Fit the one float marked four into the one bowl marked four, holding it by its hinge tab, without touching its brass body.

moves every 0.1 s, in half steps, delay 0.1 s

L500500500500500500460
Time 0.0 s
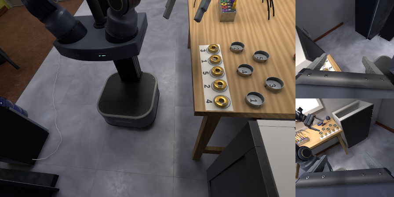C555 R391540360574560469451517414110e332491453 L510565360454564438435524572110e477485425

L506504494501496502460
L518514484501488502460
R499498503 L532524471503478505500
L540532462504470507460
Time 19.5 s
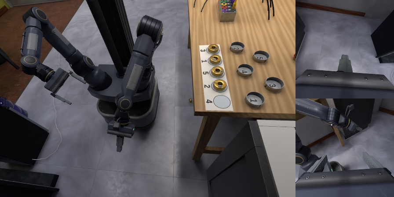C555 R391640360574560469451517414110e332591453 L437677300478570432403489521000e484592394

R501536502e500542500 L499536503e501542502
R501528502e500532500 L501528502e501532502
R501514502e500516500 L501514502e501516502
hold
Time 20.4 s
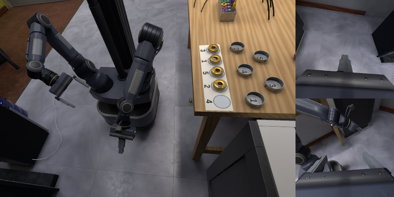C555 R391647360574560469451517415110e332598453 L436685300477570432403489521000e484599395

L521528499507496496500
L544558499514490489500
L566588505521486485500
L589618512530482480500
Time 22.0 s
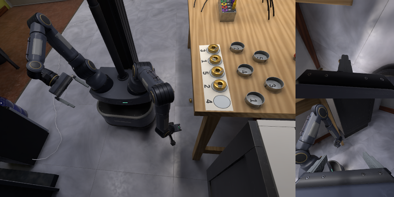C555 R391647360574560469451517415110e332598453 L514769366547578542413550503000e491645349

L535510605538494489500
L522504575528496492500
L514502550517498494500
L506498522
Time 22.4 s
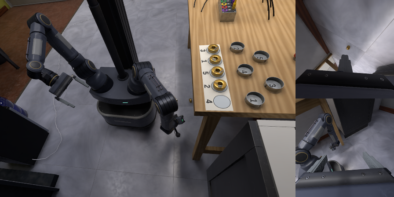C555 R391647360574560469451517415110e332598453 L522772389550559563418555515000e495659346

hold
hold
L499500498
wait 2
L501500497
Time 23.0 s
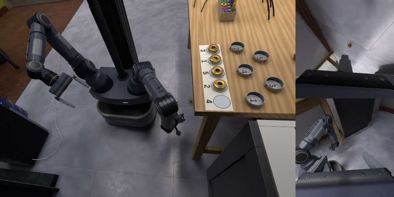C555 R391647360574560469451517414110e332598453 L523772392551556565418556516000e495661346

hold
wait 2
L500500500
L499502503501498502500
L500506507501494502500e519506507
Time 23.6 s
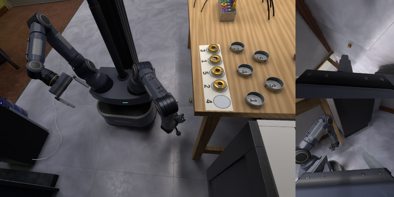C555 R391647360574560469451517415110e332598453 L523772392551556565418555516000e495661346

L501510513499490503500e532508514
L501516521498484504500
L501520525499480505500
L500526531497474507500e552520527
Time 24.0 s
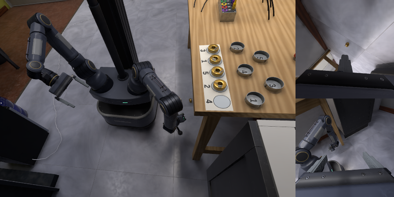C555 R391647360574560469451517414110e332598453 L523775395544558569416553509000e500663348

L500530535495470508500e565520538
L502532538495466508500e569522545
L503536543495462508500e575524555
L504538545494458509500e576524564
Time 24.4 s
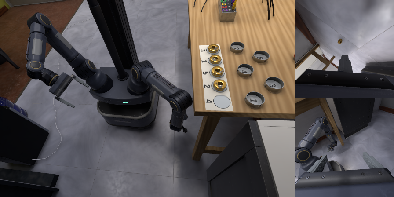C555 R391647360574560469451517414110e332598453 L523782402524561575414549488000e512667355

L505536544491456508500e579522576
L509536546490452506500e578520586
L512534547489450504500e574520595
L516534546488448503500e567516602
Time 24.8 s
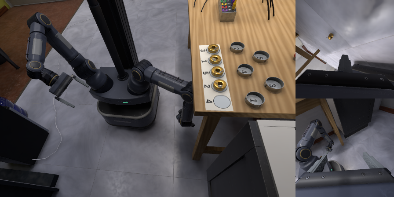C555 R391647360574560469451517414110e332598453 L524790411496566575420543458000e528672370

L523528549486448499500e559514605
L527526549485450498500e550512610
L534522552485448495500e544504619
L536520555485450495500e534506618
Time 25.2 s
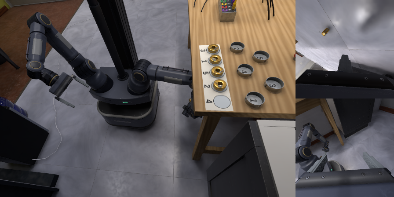C555 R391647360574560469451517414110e332598453 L529796421471573562442538428000e540675392

L540512558486452492500e525500618
L542508559487454489500
L542504559488456488500
L543502563488460488500
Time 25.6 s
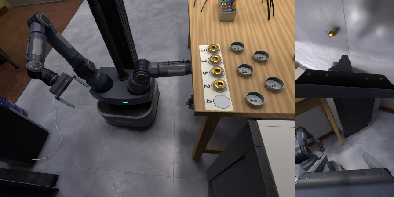C555 R391647360574560469451517414110e332598453 L538798433457580542473533410000e546675416

L539498561490464487500
L535496558492468486500
L531494551493474488500
L525492546494478490500e490494560
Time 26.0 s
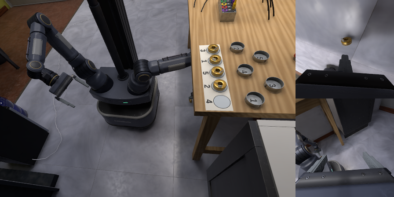C555 R391647360574560469451517414110e332598453 L545798445456586525499528404000e545674434

L521492539495482491500e488494554
L515494528497488495500
L508496516498494497500
hold
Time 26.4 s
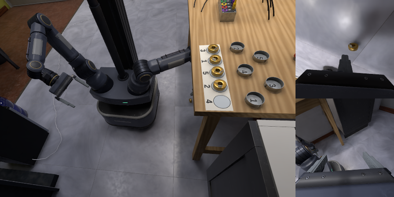C555 R391647360574560469451517414110e332599453 L550797453458589518511524404000e543673444

hold
L500498500
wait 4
L500498500
hold
hold
L501498502502500499500
L506500506502500496500
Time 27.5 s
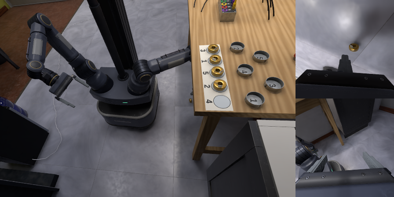C555 R391647360574560469451517414110e332599453 L550797453458589517512524404000e543673445

L514506515505502492500
L527510528508504486500
L541516541511506479500e499508505
L553516550511510472500
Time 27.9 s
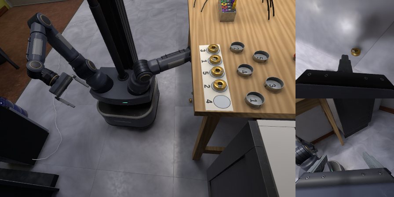C555 R391647360574560469451517414110e332599453 L554799457465591522511527405000e543673444

L565518557513512467500
L577514558512516462500e501510502
L587514559510520459500e498512508
L596508554506524456500e498516508
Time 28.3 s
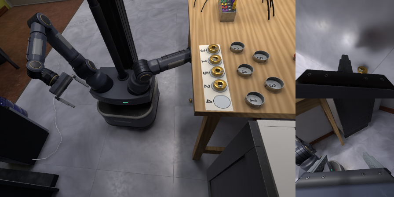C555 R391647360574560469451517414110e332599453 L568802469490594532510533406000e543675445

L599506543501528455500e500516500
L598498527496532455500e499514503
L592498512491536459500e498516504
L581496495483534464500e497520499
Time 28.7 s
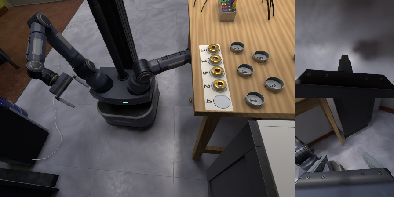C555 R391647360574560469451517414110e332598453 L588804477525592530500531405000e542678447

L567498483474532469500e498524497
L549500473467526476500e500528496
L532498464460518484500e499526494
L515498458455512495500e499530494
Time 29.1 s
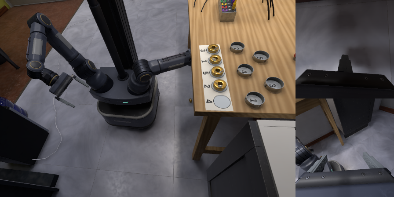C555 R391647360574560469451517415110e332598453 L600804473547588505485514402000e542682447

L494500455453508507500e499532494
L471502452451506520500e498534497
L453500454454506532500e496532493
L437498458461504540500e498530492
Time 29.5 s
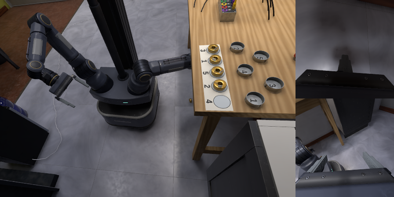C555 R391647360574560469451517414110e332599453 L597804463540588474481480404000e542689446

L426498463466502548500e496530493
L417494471472500554500e495530491
L416488481480500556500
L416484488486500558500
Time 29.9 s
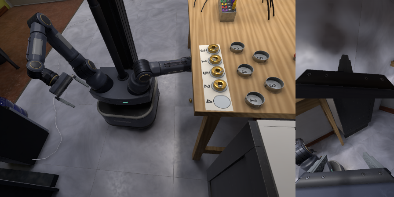C555 R391647360574560469451517414110e332598453 L582803457508588453492454412000e541694444

L421480494494498555500
L427480500498498550500e496522493
L440478501501498544500
L450480502502498538500
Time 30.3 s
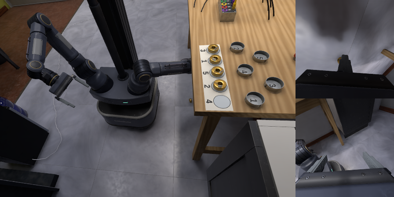C555 R391647360574560469451517414110e332598453 L566800456476583449512451414000e540698443

L463480504504498530500
L472484503504498521500
L485490502501500513500
hold
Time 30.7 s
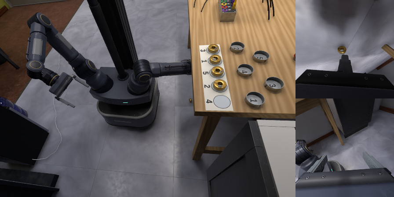C555 R391647360574560469451517414110e332598453 L559797456461578451522456413000e540700442

L498498501
hold
hold
L498510497502500499528
L498524492
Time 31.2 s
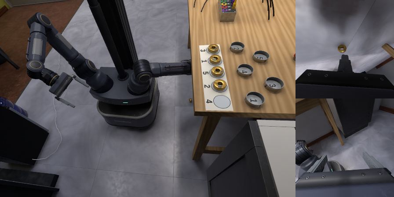C555 R391647360574560469451517414110e332598453 L558796456459577451523456413000e540701443

L496536489
L494542487499500498500
L494544487
L496544486501498497500
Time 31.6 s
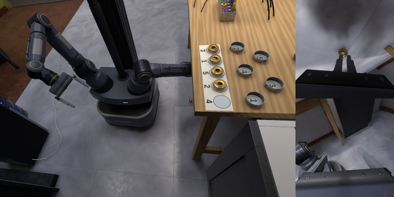C555 R391647360574560469451517414110e332598453 L557804454460577451522457413019e538706443

L497538488
L498528489501500497500
L498514497
hold
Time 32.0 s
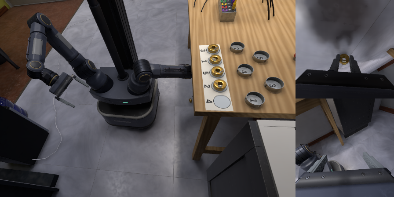C555 R391647360574560469451517414110e332598453 L557812452461578451522457413028e534713444

hold
hold
L496498498
L491500496
L488500496
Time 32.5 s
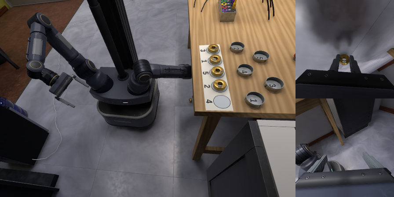C555 R391647360574560469451517414110e332598453 L556812451461578451522457413028e534713444

L489498497
L489498497
L489500497
hold
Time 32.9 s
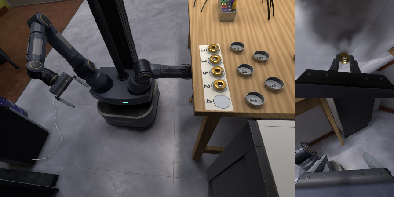C555 R391647360574560469451517414110e332598453 L554812451461578451522457413028e536711442

hold
L500498500
L500498500500500500472
hold
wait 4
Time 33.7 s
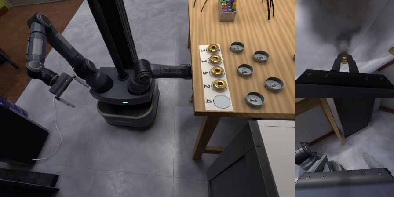C555 R391647360574560469451517414110e332598453 L553812451461578451522457413014e536711441

hold
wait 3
L497494499
L497488499
L500480500
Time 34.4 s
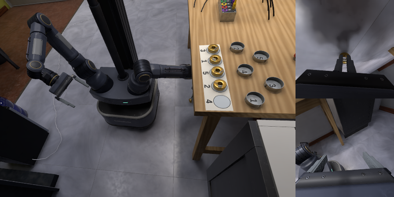C555 R391647360574560469451517414110e332598453 L553812451461578451522457413011e536710441

L500472500e513480483
L496462498
L492456498
L486452497
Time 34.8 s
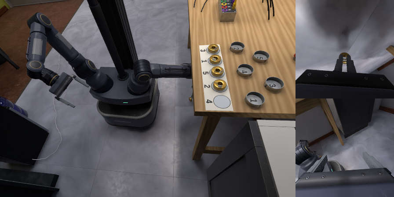C555 R391647360574560469451517414110e332598453 L553806450461578451522457413011e539705437

L482452494
L482456494
L484462496
L488472496
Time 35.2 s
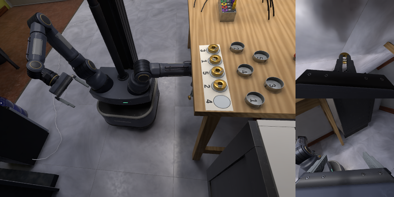C555 R391647360574560469451517414110e332598453 L549797449461578451522457413011e543695432

L493482497
L496490500
hold
L500498500
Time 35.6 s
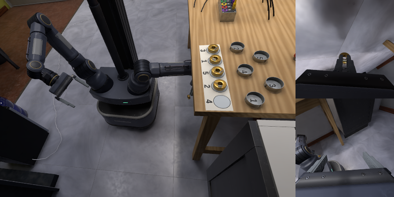C555 R391647360574560469451517414110e332598453 L548793449461578451522457413011e544691430

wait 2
L499498494
L501500478498502501500
L501502455497504499500
L499504433497506499500e504496453
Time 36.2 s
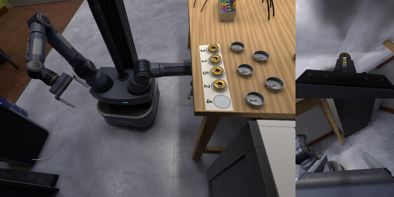C555 R391647360574560469451517414110e332598453 L548793447460578451522456413011e544690429

L495504410496506500500e502494433
L490504387493508500500e499490421
L481502369493510500500e496484412
L470498354491512501500e488480400
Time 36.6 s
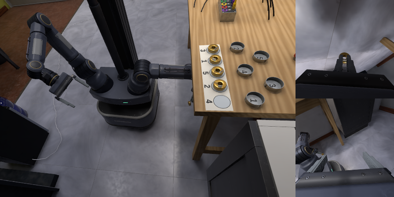C555 R391647360574560469451517414110e332598453 L547795430458576451518454413011e545689417

L456494342491512501500e479476389
L439488338490514499500e471468387
L422482337488516500500e462462387
L406476342488516500500e451460387
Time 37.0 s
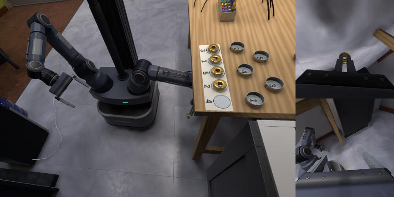C555 R391647360574560469451517414110e332598453 L538794397454573450510448415011e541684395

Re500502500 L393470350489516502500e443460394
Re501506502 L382464363488518503500e439454403
L372462381488518503500e433456412
L368452398488518503500e434448425
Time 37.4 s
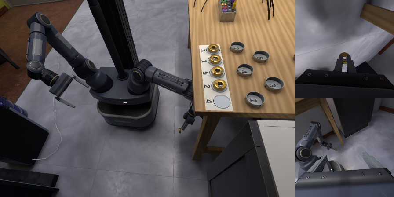C555 R391647360574560469451517414110e332598453 L517789366447569450500442419011e530675372

L368454421490518503500e433454435
L374456438490518503500e434462444
L384460455492518502500e441464456
L402462470494514501500e451468469
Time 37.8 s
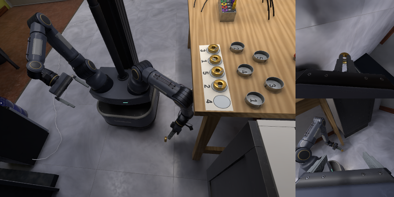C555 R391647360574560469451517415110e332598453 L490780348440564453491436424011e516666358

L422468484495512503500e459476475
L443476490495510503500
L467486496
L487494498
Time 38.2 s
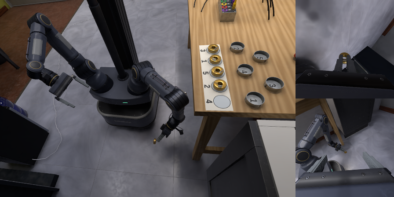C555 R391647360574560469451517414110e332598453 L473773344435562456485433427011e507660353

hold
hold
hold
L500498500
L498494492498504497500
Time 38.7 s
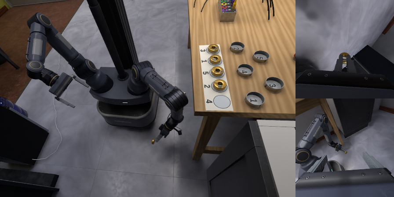C555 R391647360574560469451517415110e332598453 L471773343434561456485432428011e506660352

L490484476497510490500
L481472458493518485500e465450493
L474458441489524478500e456432496
L465444427483532473500e445416503
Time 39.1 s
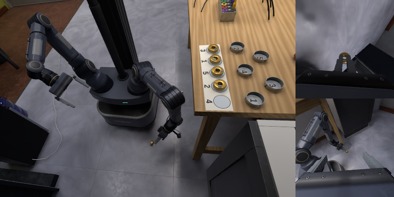C555 R391647360574560469451517415110e332598453 L469769337435565460473432432011e502655351

L451428415477538465500e437402512
L439410406467546457500e431392525
L424388401455552452500e432386541
L408364402441556449500e437388559
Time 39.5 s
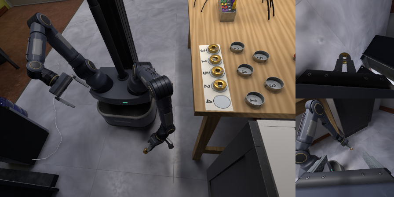C555 R391647360574560469451517414110e332598453 L458753319443574465438433458011e490635354

L398348412434556453500e454400570
L397346434435552462500e471418571
L402352454439546472500e485434568
L406358473445540482500e492448563
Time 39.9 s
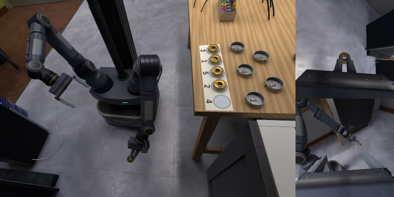C555 R391647360574560469451517414110e332598453 L437723302450572452414451515011e480614367

L407356486450536486500e497454565
L414362496456532489500e502462562
R501498502 L431386506466524495500
L454424509478516499500
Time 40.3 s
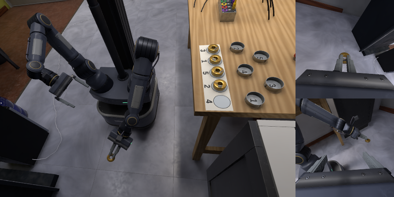C555 R391647360574560469451517414110e332598453 L419694300444559442418471550011e479604381

L475458506488508500500
L490482503
hold
hold
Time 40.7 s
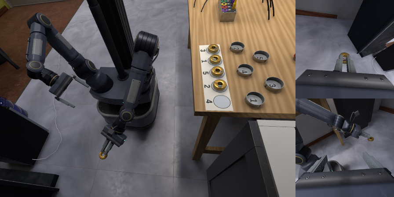C555 R391647360574560469451517414110e332598453 L414686301441555441421475556011e479602386

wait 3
L501500502
hold
L501500502
hold
